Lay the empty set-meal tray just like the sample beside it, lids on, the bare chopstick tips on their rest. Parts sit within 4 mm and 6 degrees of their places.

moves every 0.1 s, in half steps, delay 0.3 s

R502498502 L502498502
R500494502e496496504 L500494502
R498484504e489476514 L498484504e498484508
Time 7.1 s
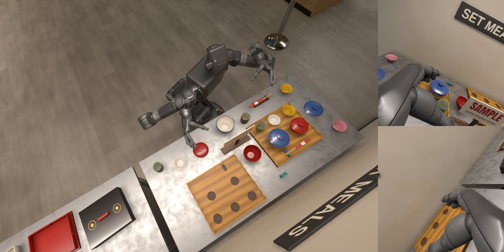C565 R496722330578530445443498418096t515488623i521606624m504606625r487607622l472604602e409753374 L592730421462540417414517548096t515512623i521394624m504394625r487393622l472396602e630779497

R496470506e483458521 L498470504e491472514
R498456506498500498500e483440523 L498458506498500498500e487462522
R498448506e485434515 L498448506e487454520
R500440504e492432506 L500442504e487446516
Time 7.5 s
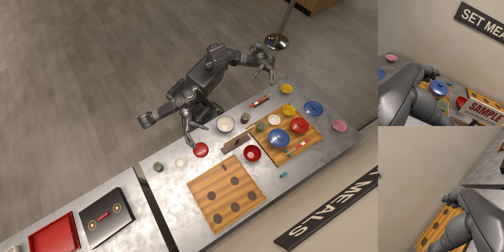C565 R495720330578530445443498418096t515488623i521606624m504606625r487607622l472604602e407749376 L592728421462540417414517548096t515512623i521394624m504394625r487393622l472396602e629776498

R500440502e494434502 L502442502e487446514
R502448500e494438502 L502450500e485454513
R504452500e494442502 L502454500e485456513
R504452500e496442500 L502452500e488454512
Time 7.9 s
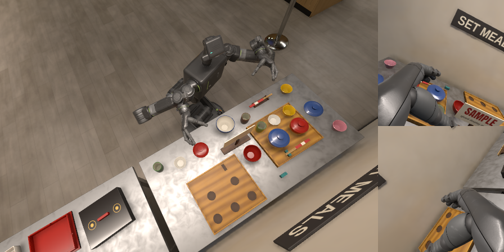C565 R495707331578529445443498418096t515488623i521606624m504606625r487607622l472604602e405736378 L592715422462540417414518548096t515512623i521394624m504394625r487393622l472396602e627765502

R502454500e496446502 L504456500e488458512
R502456500e496448502 L504456500e490458512
R504456500e496448502 L504458500e490460512
R504456500e498450498 L502458500e490460508
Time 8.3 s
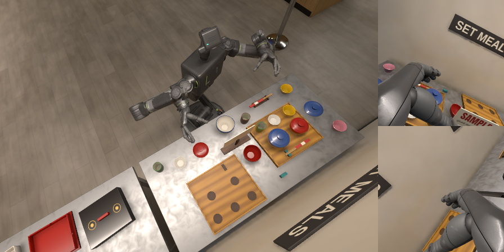C565 R495699331578529445443498418096t515488623i521606624m504606625r487607622l472604602e404725378 L592707421462540417414518548096t515512623i521394624m504394625r487393622l472396602e624757504

R504456500e498448500 L504458500e490458508
R504456500e498448500 L502456500e492458508
R504458500500500502500e496448502 L504458500e492460508
R504458500e498448502 L504458500e492460506
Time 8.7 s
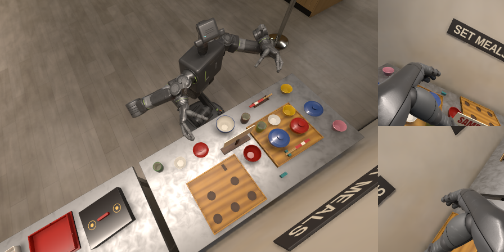C565 R495691331578529445443498418096t515488623i521606624m504606625r487607622l472604602e404715378 L592699421462540417414518548096t515512623i521394624m504394625r487393622l472396602e622749506

R504456498e498448502 L504456498500500502500e492458504
R504454498e498446504 L504456498e494456504
R504458500e496446506 L504460500e494460504
R504466500e492444512 L504468500e492466508
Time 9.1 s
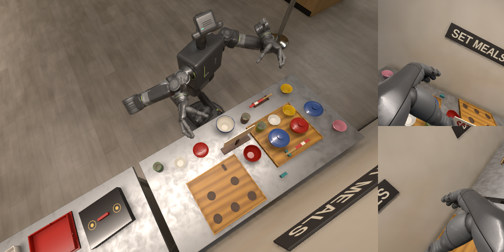C565 R495681330578530445443498418096t515488623i521606624m504606625r487607622l472604602e403705378 L592689421462540417414517548096t515512623i521394624m504394625r487393622l472396602e621740507

R504478500e489452516 L504480500e492478508
Re491472514
L502500502502500500500
hold
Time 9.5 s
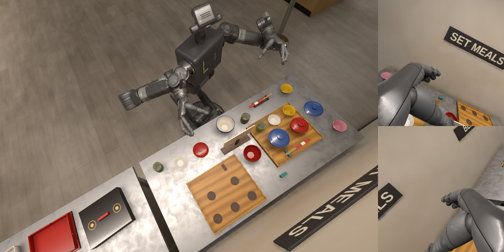C565 R496676330578529445443498418096t515488623i521606624m504606625r487607622l472604602e402694380 L592684421462540417414517548096t515512623i521394624m504394625r487393622l472396602e619734508

hold
hold
L516518507500496500500t500499500i500501500m500501500r500501500
L530540511502492500500
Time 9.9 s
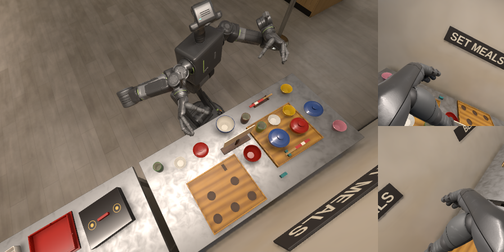C565 R496676330578529445443498418096t515488623i521606624m504606625r487607622l472604602e402693381 L592684421462541417414517548096t515512623i521394624m504394625r487393622l472396602e619733508

L547564520504486500500
L557578526504484500500
L563588529504482500500
L563592527506480500500
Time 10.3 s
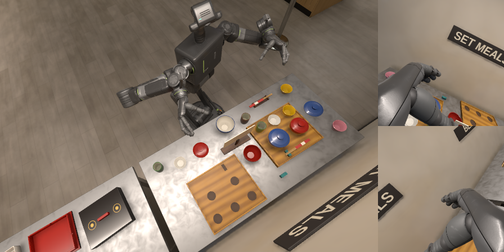C565 R496676330578530445443498418096t515488623i521606624m504606625r487607622l472604602e402693381 L597691423466542416412516544096t515511623i521396624m504395625r487394622l472396602e617739515

L563590527506480500500
L561590524506480500500
R502498500 L563592525506480500500
L563592525506482500500l500501500
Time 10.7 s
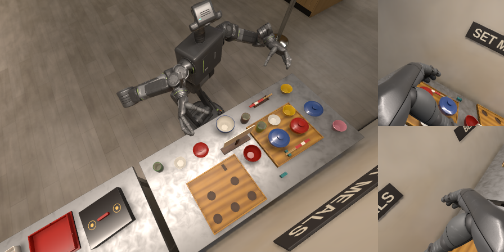C565 R496676330578529445443498418096t515488623i521606624m504606625r487607622l472604602e402693381 L609709428477544413407515533096t515511623i521395624m504395625r487394622l472396602e609749531

L565592527506482500500
L563590527506480500500
L563590525506480502500l500501501
L561592522506480502500
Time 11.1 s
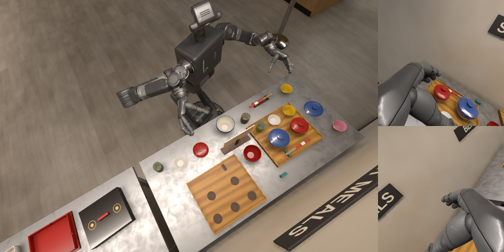C565 R496676330578529445443498418096t515488623i521606624m504606625r487607622l472604602e402693381 L622727433488548413403514521096t515511623i521395624m504395625r487394622l472397603e599757543

L565592525506480502500
L563592525506480502500l500499499e461526514
L563592525506482502500e466524509
L563592525506482502500e466526501
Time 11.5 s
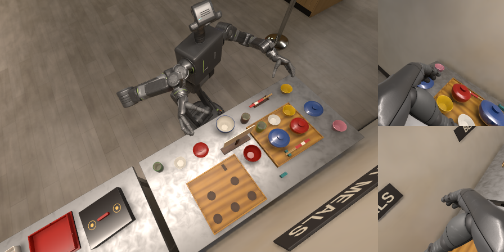C565 R496676330578529445443498418096t515488623i521606624m504606625r487607622l472604602e402693381 L634745438499551414401512509096t515511623i521395624m504395625r487394622l472398603e590763548

L563592523504480502500l500499500e468530493
L563592523504480502500e471530487
L557594520506482502500l500501501e473530483
L553592520506484502500l500501500
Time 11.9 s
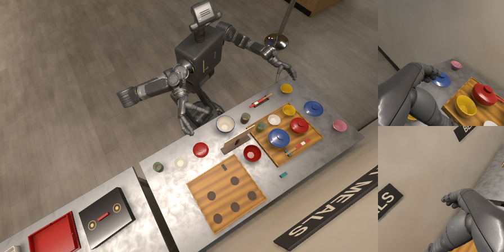C565 R496676330578529445443498418096t515488623i521606624m504606625r487607622l472604602e402693381 L648766444510554416401510495096t515511623i521395624m504395625r487394622l472396602e584768549

L541578516504488502500
L530558511502490500500
L516530505502494500500
L506512502
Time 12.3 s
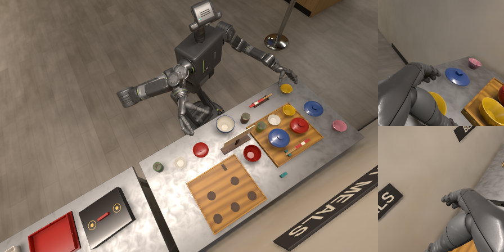C565 R496676330578529445443498418096t515488623i521606624m504606625r487607622l472604602e402693381 L657781447516556419401509487096t515511623i521395624m504395625r487394622l472399604e579773545

hold
hold
hold
hold
L504498498
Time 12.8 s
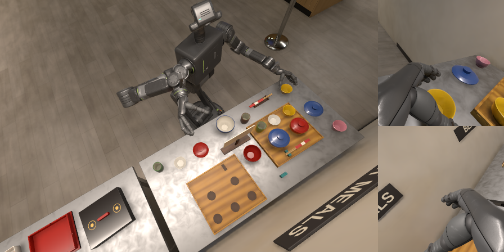C565 R496676330578529445443498418096t515488623i521606624m504606625r487607622l472604602e402693381 L659785448518557420402509484096t515511623i521395624m504395625r487394622l473400604e577774544

hold
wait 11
L502518500t500499501i500501501m500502500r500502500l499498499
L502534500
L502542500
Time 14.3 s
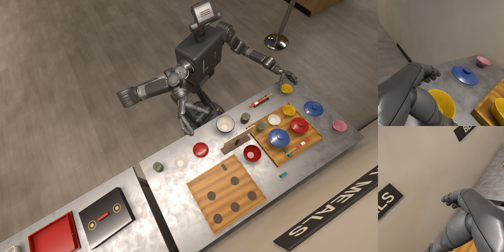C565 R496676330578529445443498418096t515488623i521606624m504606625r487607622l472604602e402693381 L659785448518557420402510484096t515511623i521395624m504395625r487394622l472399604e578774544

L502532500
L502518500l500499499
L502508500
hold
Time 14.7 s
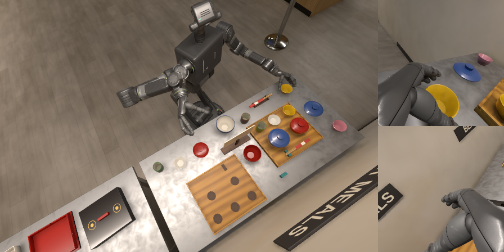C565 R496676330578529445443498418096t515488623i521606624m504606625r487607622l472604602e402693381 L659791448518557420402510484096t515510624i521396625m504396625r488396622l472399604e575776543

hold
hold
Lt500493501i500507501m500506500r500506500l500505502
Li500511501m500511500r500511500
Lt500494500i500505500m500505500r500505500
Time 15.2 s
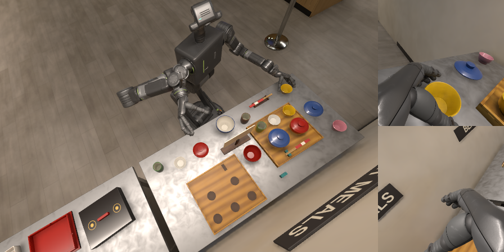C565 R496676330578529445443498418096t515488623i521606624m504606625r487607622l472604602e402693381 L659792448518557420402510484096t515510624i521396625m504396625r488396622l473401605e575776542

Lt500496500i500502499m500505500r500505500
Lt500496500i500502500
Li500501500m500502500
Lt500493501i500503501m500502500r500504500l499499500
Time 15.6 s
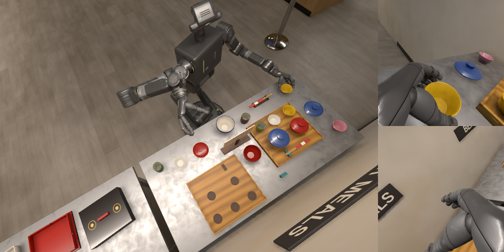C565 R496676330578529445443498418096t515488623i521606624m504606625r487607622l472604602e402693381 L659792448518557420402509484081t515502624i521405626m504405625r488405622l474409609e575776542

Lt500489501i500504501m500504500
L502488500
L502470500i500503500m500506500
L502442500m500507500r500501500l500501500e524482513
L502418498r500502500e533474515
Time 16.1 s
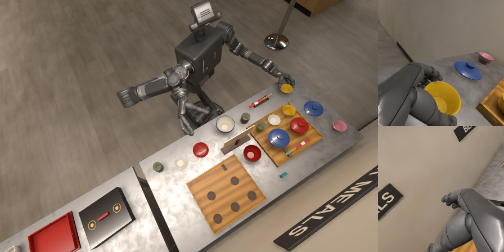C565 R496676330578529445443498418096t515488623i521606624m504606625r487607622l472604602e402693381 L659792448518557420402509484076t515498625i521410626m504405625r488410622l473409609e575776542

L502400498m501508500e539470514
L502394498e542468510
L502398500e544466506
L502400500e544466502
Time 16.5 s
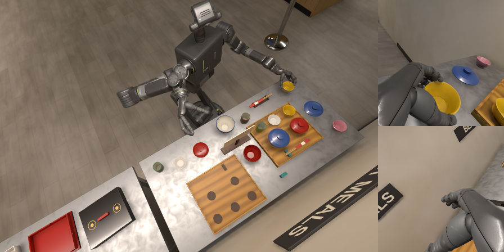C565 R496676330578529445443498418096t515488623i521606624m504606625r487607622l472604602e402693381 L659780448519557420402510484074t516498625i521412626m503405625r487410622l473410609e581772545

L502410500e540468500
L502432500
L502456500
hold
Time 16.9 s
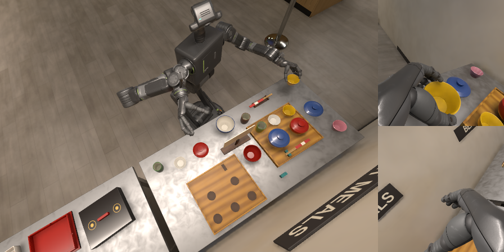C565 R496676330578529445443498418096t515488623i521606624m504606625r487607622l472604602e402693381 L659760448519557420402509484074t516498625i521412626m504405625r488411622l473410608e589766545

hold
hold
hold
Lt499491500
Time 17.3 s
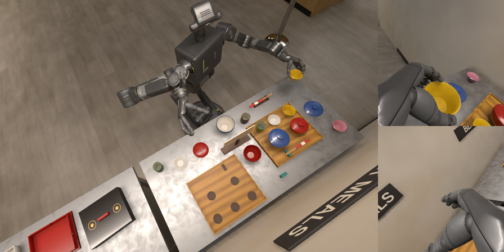C565 R496676330578529445443498418096t515488623i521606624m504606625r487607622l472604602e402693381 L659753448518557420402509484074t516498625i521412626m504405625r488411622l473410608e592764545

hold
L502500498
hold
hold
Li500501500m501508500l500501501
